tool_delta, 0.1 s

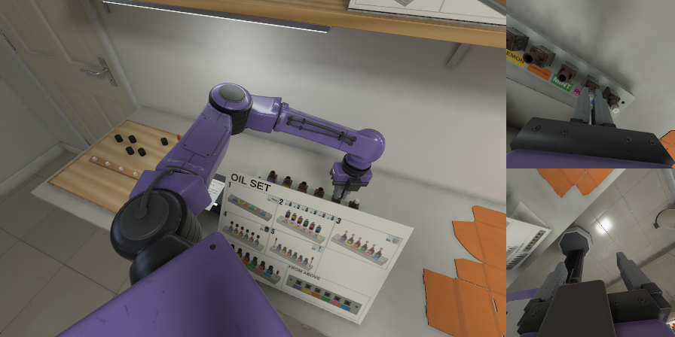R 376 296 -144, 0 100 0, 60 0 -80, 94. L 274 571 381, 1 100 0, 100 -1 -5, 11. Base. Head 53 50. Camera 1538, 0 76 65, 100 0 0

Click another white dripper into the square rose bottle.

R504499500500500500500 L501500501501499500514 B500500500 E500500
